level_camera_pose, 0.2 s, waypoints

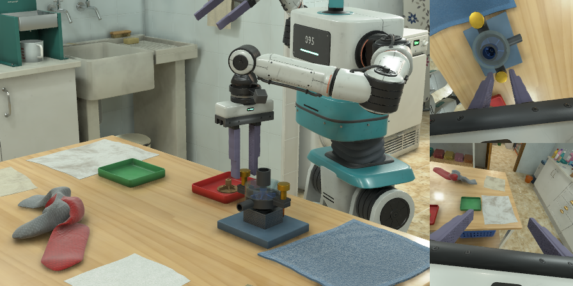R -18 274 2243, -75 54 -38, -50 -10 86, 128. L 65 537 1562, 0 100 0, -87 0 -50, 37. Base. Camera 668, 0 29 96, 100 1 0
R496568811425554462450490586128 L516634640500600500413500450037 B500500500

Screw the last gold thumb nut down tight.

L516634640500600500424500435021
